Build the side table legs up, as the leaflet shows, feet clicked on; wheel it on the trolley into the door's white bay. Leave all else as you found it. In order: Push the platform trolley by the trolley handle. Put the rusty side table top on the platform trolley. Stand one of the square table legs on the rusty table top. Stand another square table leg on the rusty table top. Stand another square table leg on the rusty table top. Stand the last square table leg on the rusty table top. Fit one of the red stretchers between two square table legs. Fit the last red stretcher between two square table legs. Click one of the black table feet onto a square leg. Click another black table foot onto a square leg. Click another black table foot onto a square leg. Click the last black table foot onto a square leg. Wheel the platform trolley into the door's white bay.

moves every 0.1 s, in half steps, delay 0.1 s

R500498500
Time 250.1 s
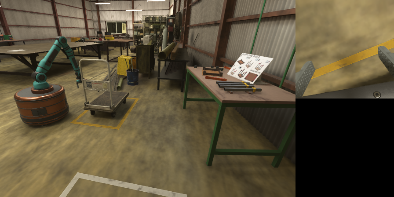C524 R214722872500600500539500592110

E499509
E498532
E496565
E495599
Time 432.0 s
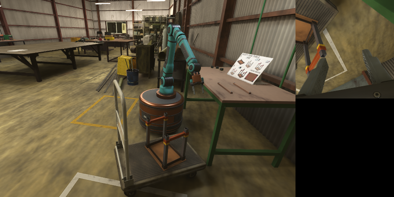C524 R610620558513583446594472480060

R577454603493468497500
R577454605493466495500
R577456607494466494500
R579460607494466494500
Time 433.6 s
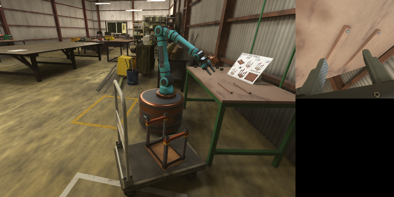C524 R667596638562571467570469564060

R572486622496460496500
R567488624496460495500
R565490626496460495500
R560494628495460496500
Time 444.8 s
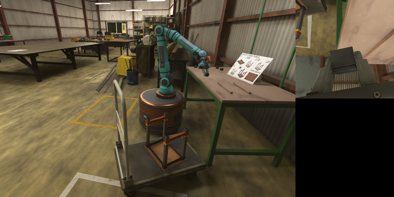C524 R645600625509572431595514527033

R403534408495546505500
R401536412495546503500
R399540416496544502500
R397540419496542502500
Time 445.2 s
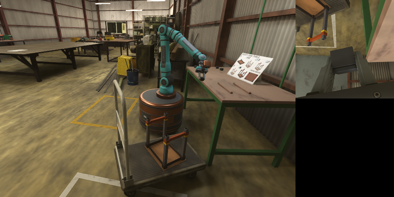C524 R626608606486570430599516496033

R395544422496542500500
R394546426494542501500
R394550433494540499500
R393552437494538500500
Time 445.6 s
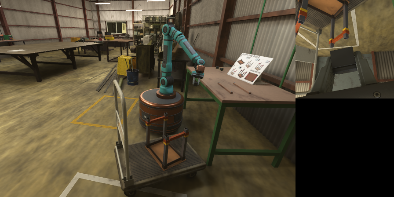C524 R609615593470569434595515473033

R390554441496538499500
R390556445495538498500
R390560450495536498500
R390562453492536498500
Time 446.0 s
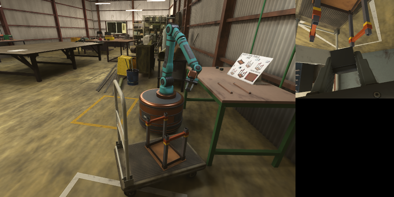C524 R589625582456568441586513451033

R391562457493534497500
R390562459493534498500
R390564461492534496500
R390566463492534497500
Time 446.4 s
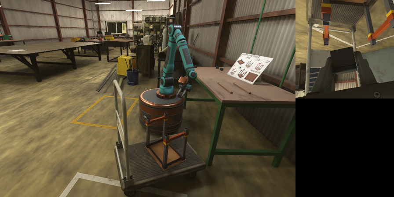C524 R567639573445567450572508431033

R391570466493534496500
R393574470493532496500
R406582474492528497500
R425586481494522498500
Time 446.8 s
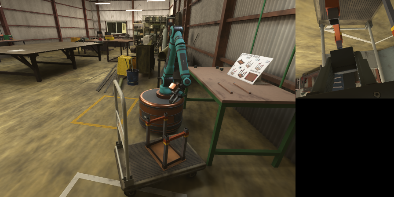C524 R547652567438567460556502417033

R451582487497514498500
R474570494
R492550498
hold
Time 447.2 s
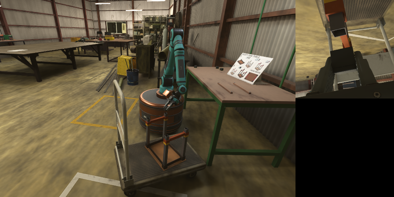C524 R539665565435567463549500413033

hold
R499498502
hold
hold
hold
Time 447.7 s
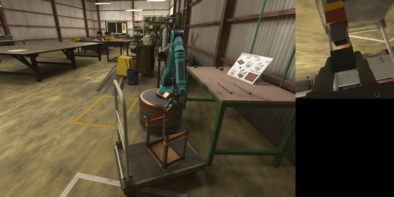C524 R539669565435567463549500413033

hold
R499498502
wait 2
R503508504
R503518504
R503524502
R502520501
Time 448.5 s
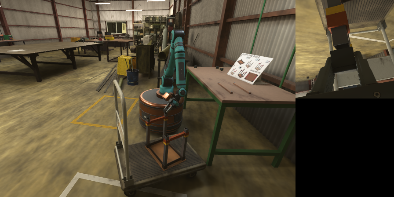C524 R540671565435567463549500413033

R500518500
R499518502
hold
R499504502
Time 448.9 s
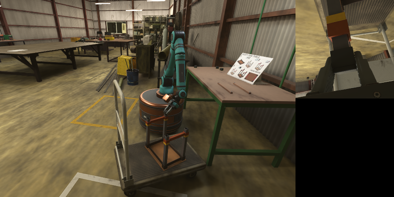C524 R540675565435567463549500413033

hold
hold
R499512502
R499524502
R498530499501500498500
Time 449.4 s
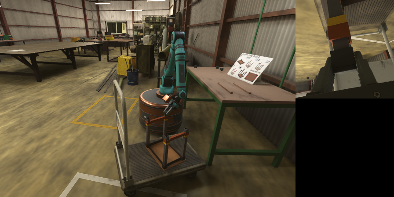C524 R540677565435567463549500413033

R498524499
R497516501
hold
hold
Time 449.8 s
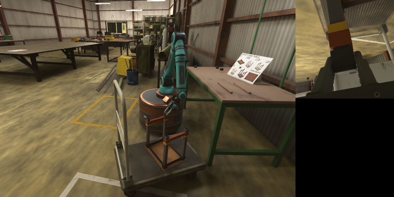C524 R540679565435567463549500413033

R497504501
R499496502500500500500
R499494502
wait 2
R499496502500500500522
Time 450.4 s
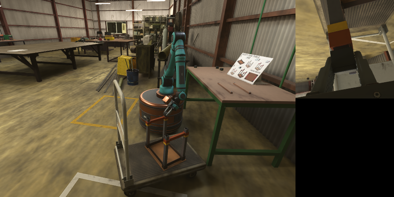C524 R540679565436567463549500413033

R499498502
hold
R500496500
R509476505
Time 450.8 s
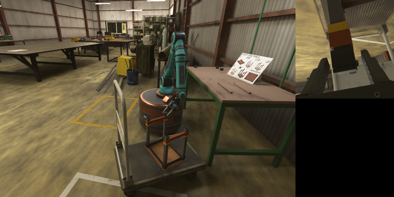C524 R540679565435567464549500413055

R516454512500500500505
R529428518
R536414522
R553404525500498500500
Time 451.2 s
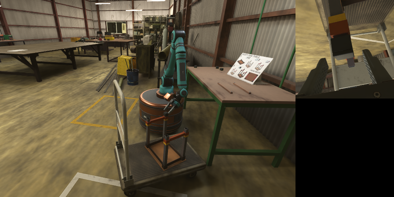C524 R545668568435567463549500413060

R565402527500494500500
R581408528500488500500
R592416528500482500500
R600424528500478500500
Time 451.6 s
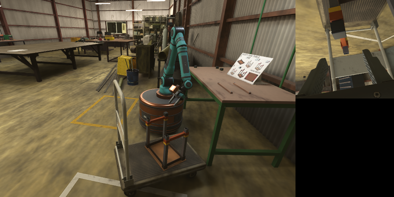C524 R557653572437567460553500415060

R602428531500476500500
R605432532500476500500
R606434536500474500500
R607434540498474499500
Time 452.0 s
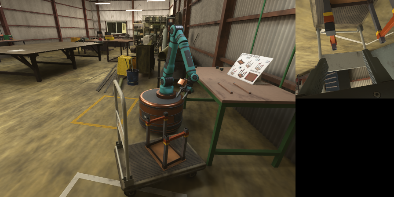C524 R576640578443566451565500424060

R606436544500474497500
R605438547500472497500
R605440550500472497500
R605444555499472498500
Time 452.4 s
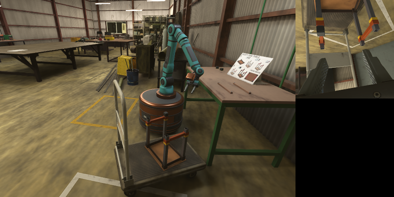C524 R598627587454566441579500438060

R603446559498472497500
R603450564498470497500
R601452567499470496500
R601456573501470497500
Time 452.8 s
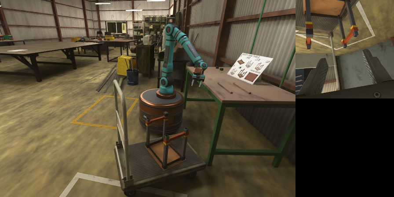C524 R617618599466566433589498454060

R600458574499470498500
R599462579498468496500
R597464583498468496500
R593470588499468496500
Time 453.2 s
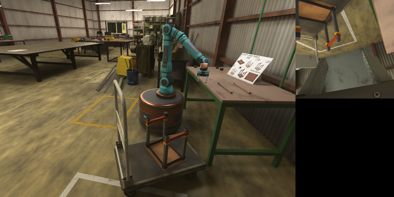C524 R633612611479566428595497469060

R592472592499468498500
R589476595500468498500
R588478597499468496500
R585482601499468496500
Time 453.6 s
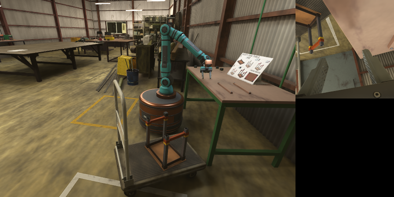C524 R652606630496565424600496491060

R582484603500466496500
R578488607500466498500
R577488609500466498500
R575490611500466498500
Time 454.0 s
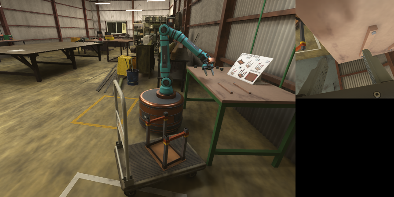C524 R665604647510565424599495509060

R571492613500466496500
R569494616501466496500
R568496616500468498500
R569496617501468498500
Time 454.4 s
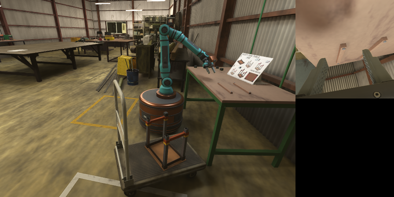C524 R678603668527564428595494530060

R566498617501468498500
R565498618501468498500
R565500619502468501500
R564500621502468501500
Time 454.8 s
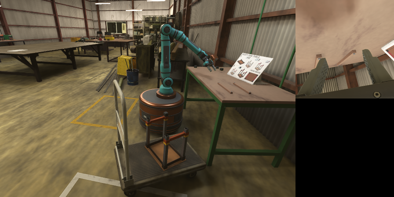C524 R691603693542564435586494550060

R563498619500470500500
R561500620500470500500
R562500620500470500500
R560500621502470501500
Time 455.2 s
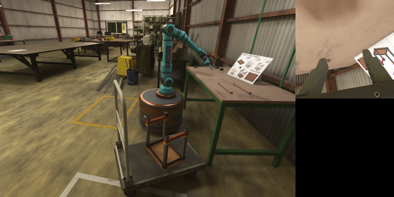C524 R703603715553564444576495565060

R560500620502472501500
R561500621501472501500
R561500622500472503500
R560500621500474503500
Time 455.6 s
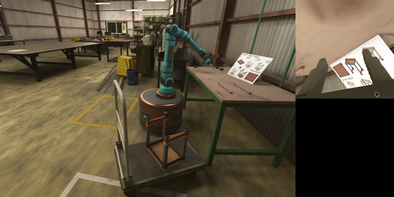C524 R712603734560565453565496576060

R557500621500474503500
R559502621500474500500
R558502623500472500500
R558502622501472502500
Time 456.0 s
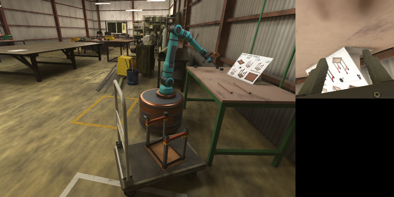C524 R724603760566565463550498587060

R558502621501474502500
R558502621501474502500
R557502621500474500500
R558504621500474500500
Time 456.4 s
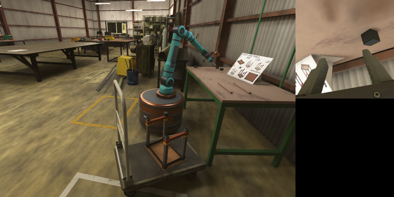C524 R734604782570566474535499594060

R558504619500474500500
R559506620501474502500
R556506615501476502500
R547508600500480500500
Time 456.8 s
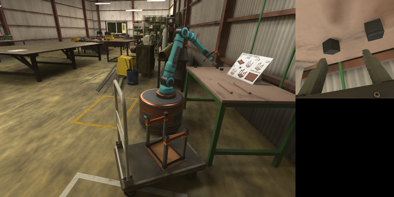C524 R743605801573567484522500598060

R538506576500484500500
R522502543
hold
R502498502
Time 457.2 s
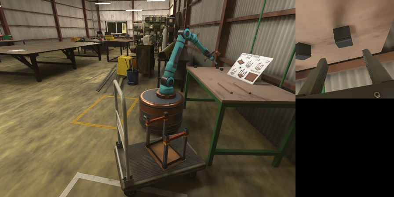C524 R750606814573567490513500599060

hold
hold
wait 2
R497496496
hold
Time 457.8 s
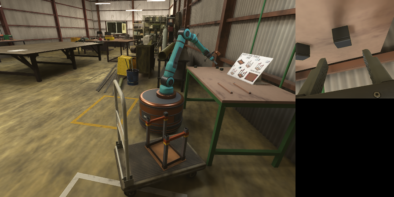C524 R750606814573567490513500599060

hold
hold
R512522496
R524544495
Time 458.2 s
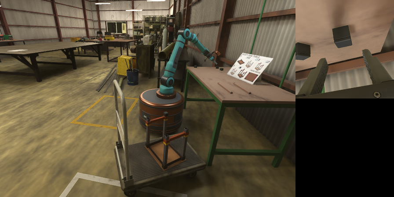C524 R750606814573567490513500599060

R529556494
R526544497
R518532496
R516526496
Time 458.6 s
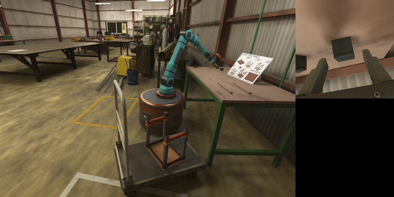C524 R755615814573567490513500599060

R514524496
R512522496
R508512497
R502502498
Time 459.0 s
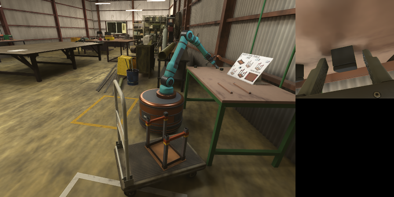C524 R758621813573567490513500599060

hold
R498496498500500498460
R498496498500500498460
R498496498500500500460
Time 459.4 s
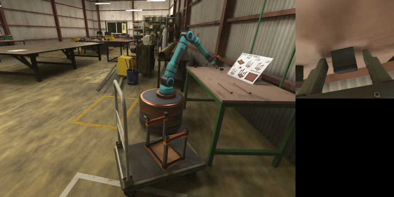C524 R758621813574567490513500599039

R498496498500500500461
hold
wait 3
R500494500
R500474500
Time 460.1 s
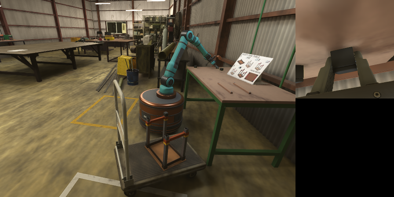C524 R758621813574567490513500599033

R498450500
R498430498
R498432498
R498454498
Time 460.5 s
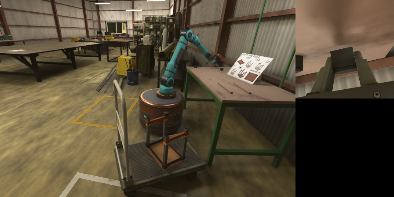C524 R758612813574567490513500599033

hold
hold
hold
R486492470502500502500
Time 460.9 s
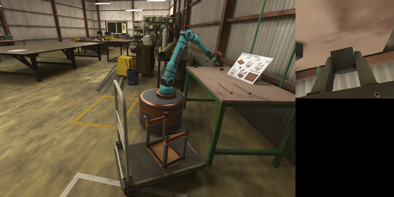C524 R758608813574567490513500599033

R470484439504500503500
R453476407506500503500
R445476392507500505500
R442478385505500505500
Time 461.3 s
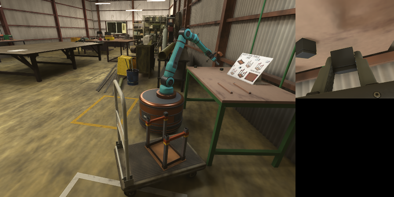C524 R754606804573568492513498599033

R442480382505500505500
R440480383504502503500
R440480381506502503500
R440480381506504503500
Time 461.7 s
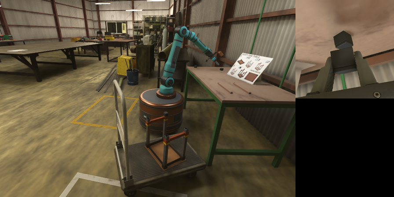C524 R742603780571570495513494599033

R442482381
R441482383504504501500
R441482383504504501500
R440484382504506501500
